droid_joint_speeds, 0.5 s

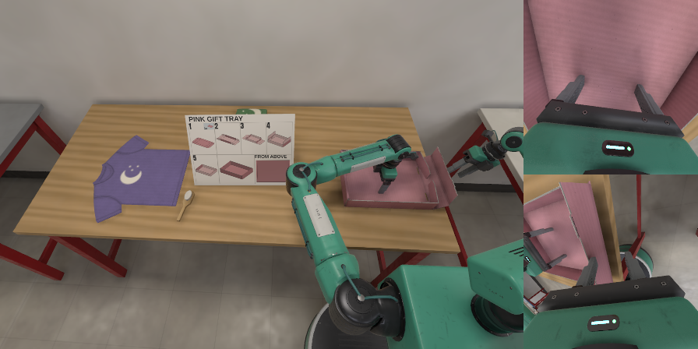R joints 92 57 -88 98 112 -76 41, 596 -250 889, 0 44 -90, -1 -90 -44, 52. L joints 86 19 -87 89 86 -91 -20, 600 20 815, 0 0 -100, -100 0 0, 96. Torso joints 484. Base. Camera -63 437 1777, 58 6 -81, 5 -100 -4

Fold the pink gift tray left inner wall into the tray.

[0.18, -0.30, -0.11, 0.03, -0.18, -0.14, 0.37, 0.52, 0.00, 0.00, 0.00, 0.00, 0.00, 0.00, 0.00, 0.13, -0.001, 0.000, 0.000, 0.000]
